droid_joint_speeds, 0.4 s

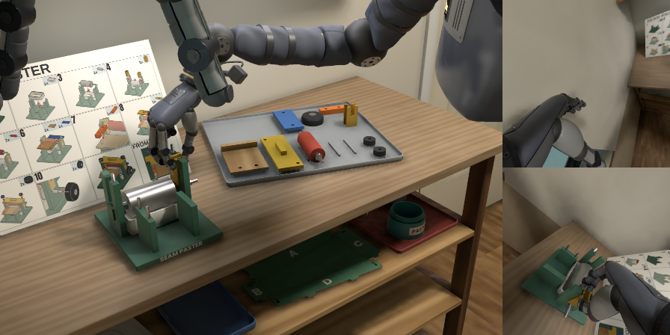R joints 26 35 -31 96 51 -63 -13, 550 -185 118, 1 1 -100, 75 66 1, 14, tips 14 32 124, 24 61 126, 6 62 125, -10 43 56, -22 42 51. L joints 10 83 36 112 87 -101 18, 397 464 514, 0 0 -100, -100 0 0, 96, tips 15 12 123, 21 -106 124, 4 -106 125, -13 -107 122, -28 -104 102. Torso joints 812. Base. Camera 282 738 619, 12 -87 -48, -99 -12 -4

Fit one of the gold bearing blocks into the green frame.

[0.00, 0.00, 0.00, -0.01, 0.00, 0.00, 0.00, 0.80, -0.004, -0.048, 0.013, 0.005, 0.031, 0.008, 0.002, 0.027, 0.008, 0.000, 0.000, 0.000, 0.000, 0.000, 0.000, 0.00, 0.00, 0.00, 0.00, 0.00, 0.00, 0.00, 0.00, 0.000, 0.000, 0.000, 0.000, 0.000, 0.000, 0.000, 0.000, 0.000, 0.000, 0.000, 0.000, 0.000, 0.000, 0.000, 0.000, 0.000, 0.000, 0.000]
